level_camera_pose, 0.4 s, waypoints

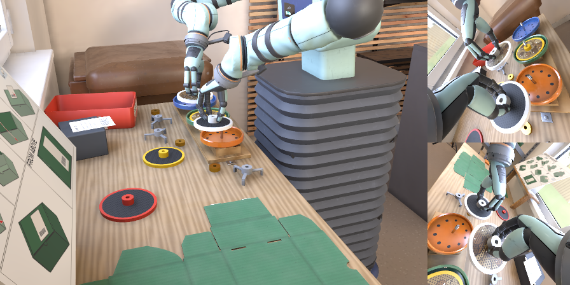R -57 365 1125, 0 100 1, -33 1 -94, 18, tips 12 24 104, 21 55 105, 5 55 105. L -9 398 1010, -1 100 0, 79 0 -61, 18, tips 13 -23 104, 20 -53 106, 4 -53 105. Base. Camera 529, -1 42 91, 100 2 0
R486591531500600501467501406018t500500500i500500500m500500500 L498600502499600500579500439018t500500500i500500500m500500500 B500500500

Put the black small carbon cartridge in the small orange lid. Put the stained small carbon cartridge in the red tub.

R458590546500600501439501420003t503520493i498490497m499491497 L503599521500600500579500439002t503479493i498512496m501508497
